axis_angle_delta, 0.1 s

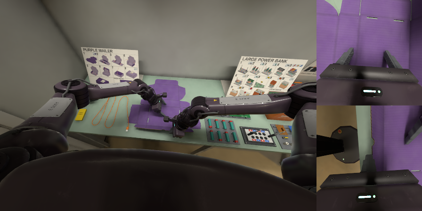R 326 -52 61, -3 29 -96, 100 5 -2, 0. L 502 1 18, 1 -54 -84, -100 -1 0, 89. Base. Head 6 58. Camera 119 7 696, 52 5 -85, 10 -100 0

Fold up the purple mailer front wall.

right position: 2.9 0.0 0.8; rotation: 0.04 -0.36 -0.93 2.7
left position: -0.6 0.1 -1.3; rotation: 0.96 0.18 -0.24 1.1; gripper: 9.0
base: 0.0 0.0 0.0
head: -0.1 0.0
